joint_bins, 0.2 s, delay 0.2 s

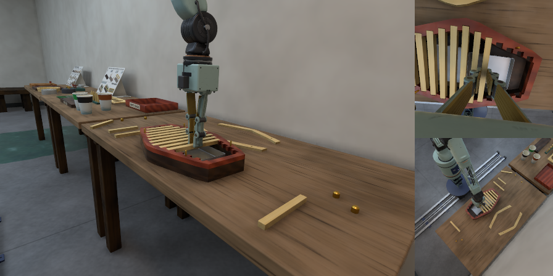R joints 12 46 109 0 26 -8, 754 -146 73, 0 0 -100, -7 -100 0, 17. Torso joints 144. Camera 273 -741 307, 64 71 -29, 75 -66 4

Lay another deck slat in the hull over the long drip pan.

128 128 128 128 128 128 46 128
